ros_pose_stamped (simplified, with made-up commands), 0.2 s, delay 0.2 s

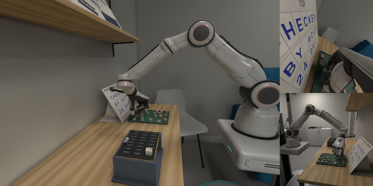R 653 -158 17, -1 -5 -100, -27 -96 6, 10, tips 25 45 154, 25 89 157, 9 62 105, -14 57 94, -30 56 84. Base. Camera 418 679 379, 24 -94 -24, -97 -24 -3
pose: {position: {x: 0.6529, y: -0.1579, z: 0.0166}, orientation: {x: 0.990, y: -0.138, z: -0.003, w: 0.028}}
gripper: {position: 0.0095}
thumb: {thumb_x: 0.0245, thumb_y: 0.0447, thumb_z: 0.1542}
index: {index_x: 0.0250, index_y: 0.0892, index_z: 0.1565}
middle: {middle_x: 0.0086, middle_y: 0.0618, middle_z: 0.1053}
ring: {ring_x: -0.0138, ring_y: 0.0574, ring_z: 0.0938}
little: {little_x: -0.0300, little_y: 0.0559, little_z: 0.0842}
base: {forward: 0.0000, left: 0.0000, turn_left: 0.000}

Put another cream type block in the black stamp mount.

pose: {position: {x: 0.6526, y: -0.1579, z: 0.0146}, orientation: {x: 0.990, y: -0.137, z: -0.002, w: 0.028}}
gripper: {position: 0.0054}
thumb: {thumb_x: 0.0246, thumb_y: 0.0482, thumb_z: 0.1542}
index: {index_x: 0.0250, index_y: 0.0852, index_z: 0.1565}
middle: {middle_x: 0.0083, middle_y: 0.0615, middle_z: 0.1049}
ring: {ring_x: -0.0138, ring_y: 0.0575, ring_z: 0.0940}
little: {little_x: -0.0304, little_y: 0.0560, little_z: 0.0838}
base: {forward: 0.0002, left: 0.0000, turn_left: 0.000}
